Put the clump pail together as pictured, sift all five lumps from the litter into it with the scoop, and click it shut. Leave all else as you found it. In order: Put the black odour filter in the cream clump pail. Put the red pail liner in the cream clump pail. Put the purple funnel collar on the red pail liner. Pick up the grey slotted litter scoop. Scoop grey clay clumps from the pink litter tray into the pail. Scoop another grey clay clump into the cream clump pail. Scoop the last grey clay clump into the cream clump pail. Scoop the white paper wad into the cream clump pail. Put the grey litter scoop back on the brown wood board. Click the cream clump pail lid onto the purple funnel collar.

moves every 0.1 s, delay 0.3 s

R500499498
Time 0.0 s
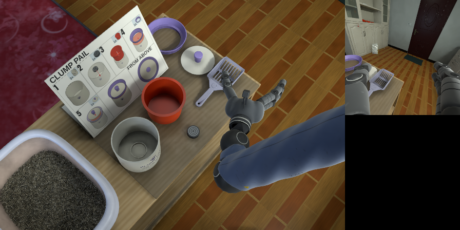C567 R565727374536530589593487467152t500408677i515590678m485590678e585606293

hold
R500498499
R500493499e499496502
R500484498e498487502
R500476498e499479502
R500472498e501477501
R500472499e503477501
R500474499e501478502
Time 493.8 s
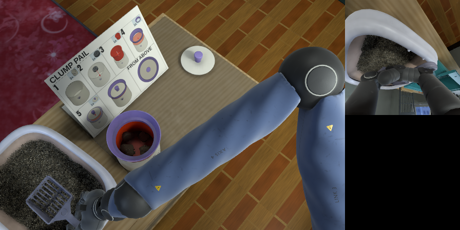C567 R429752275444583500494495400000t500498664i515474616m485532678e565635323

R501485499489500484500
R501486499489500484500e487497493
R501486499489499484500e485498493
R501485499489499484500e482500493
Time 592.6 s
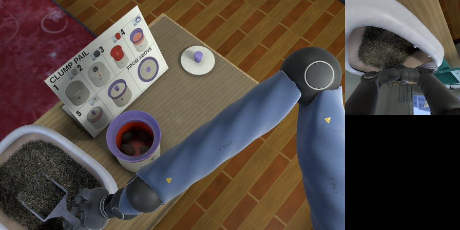C567 R426752278432574502498500400000t500498664i515473618m485532679e570645330

hold
R498499496
R492498487
hold
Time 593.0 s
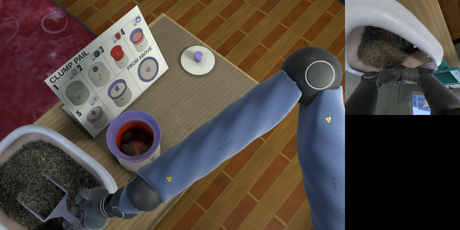C567 R426752278432574501498499400000t500498664i515473618m485532679e571645330

R511498513500500500500e519504506
R523498528499500499500
R503498499497500498500
R476500462497500496500e456492485
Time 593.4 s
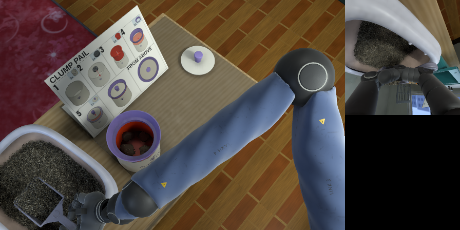C567 R424752275433574501498500400000t500498664i515473618m485532679e567645329

R487500480498500495500e478493491
R523499527498500495500e537505511
R527497530496500496500
R494498484496500497500
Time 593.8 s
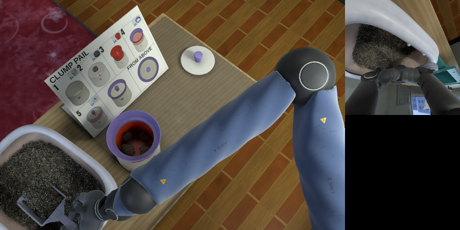C567 R423752273437578498498495400000t500498664i515473618m485533679e564643327

R473500462498500497500e456494486
R498501498e503500501
R526497534e544508515
R512496510e513506506
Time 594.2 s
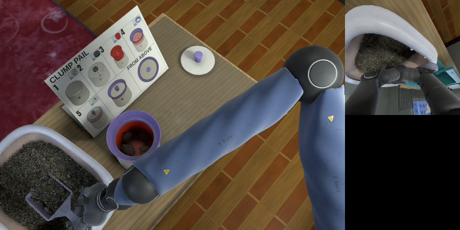C567 R425752273442581493498490401000t500498664i515473618m485532679e564643327

R478498466e460497487
R483501478i500502501e478499494
R518500527i500503502e536509513
R523497528i500504503e536509514
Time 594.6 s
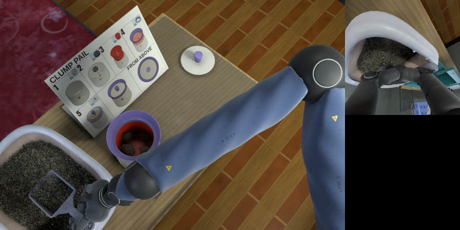C567 R427752274442581493498490401000t500498664i515473618m485532679e566643328

R494497485i500504503e483500495
R478499468i500502502
R491500490i500500501
R508499510
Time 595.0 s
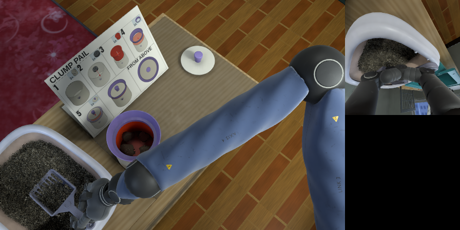C567 R429752277441581493498490401000t500498664i515477620m485532679e570644329

hold
hold
hold
hold
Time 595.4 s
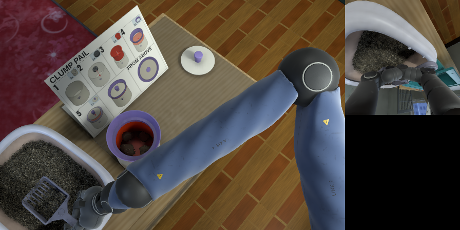C567 R428752276442581494497490400000t500498664i515477621m485532679e569644329

hold
hold
R501498500500500500500i500497497
R500499499i500496495
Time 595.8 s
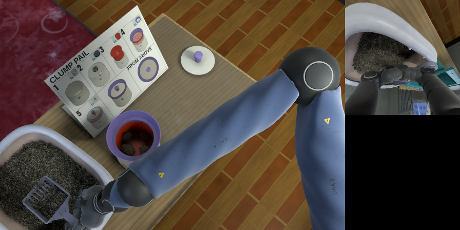C567 R428752276442581494498490400000t500498664i515477621m485532679e569644329

Ri500494494
Ri500495494
Ri500497497
Ri500500499
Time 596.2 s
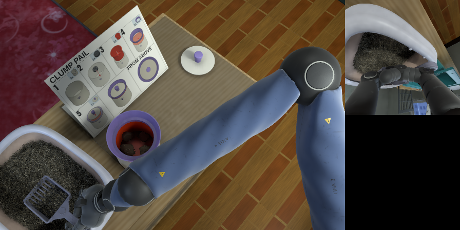C567 R428752277442581493498490401000t500498664i515474618m485532679e569644329

hold
hold
hold
hold
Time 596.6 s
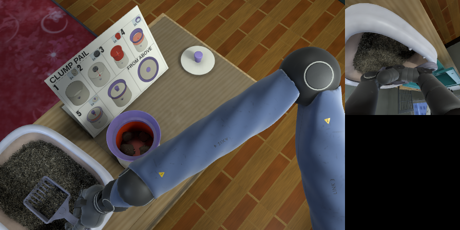C567 R428752276442581493498490401000t500498664i515472617m485532679e569644329

hold
R507498508
R510498512
R493498489e489499496
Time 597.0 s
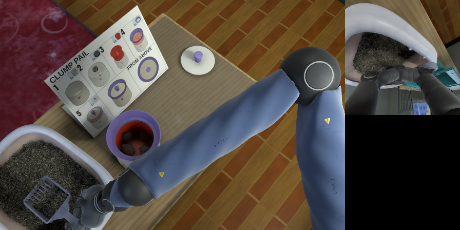C567 R428752276442581493498490401000t500498664i515473617m485532679e569644329

R475499465e461493486
R492500489e490499497
R525499533e542510516
R520497523e528508511
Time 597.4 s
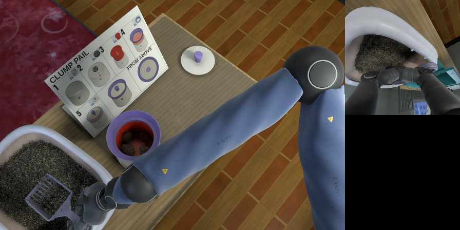C567 R427752275442581493498490401000t500498664i515473617m485532679e570644329

R483498473e468498490
R476500467
R508500513
R526497534e543510516
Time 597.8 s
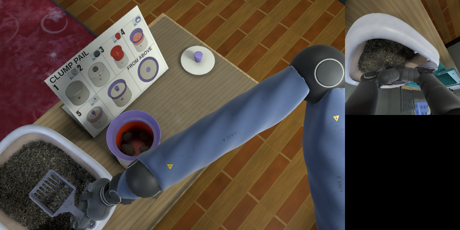C567 R428752276441581493498489401000t500498664i515473617m485532679e568643328

R503497498e498501500
R479499468e464494488
R485501481
R503499506
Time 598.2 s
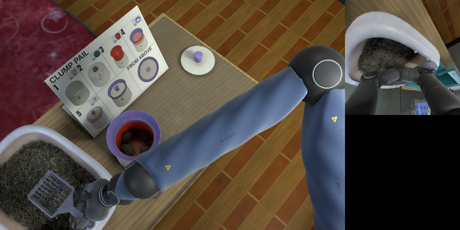C567 R431752281442581493497490401000t500498664i515473617m485532679e574645330

R510498511
R506498504
hold
hold
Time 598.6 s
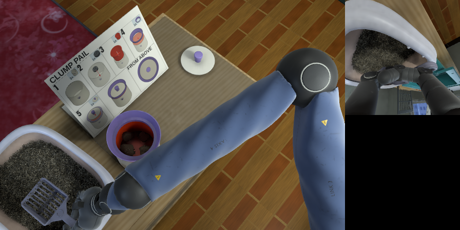C567 R427752276442581494497490400000t500498664i515473617m485532679e568643328

hold
hold
hold
R500499499
